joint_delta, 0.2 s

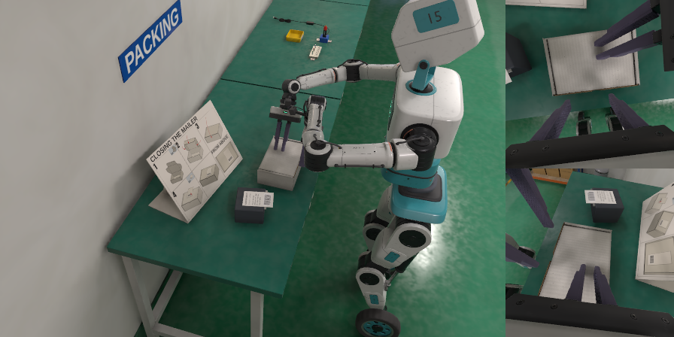R joints 67 28 -72 74 96 -67 -52, 548 -29 92, 1 58 -82, 100 -1 1, 20. L joints 85 17 -91 100 80 -87 82, 431 18 116, 9 0 -100, -1 -100 0, 90. Torso joints 386. Base. Camera 242 1422 1341, 21 -70 -68, -96 -28 0

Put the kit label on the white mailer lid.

R505499499500502490506499 L504511501512493502501500 B500500500
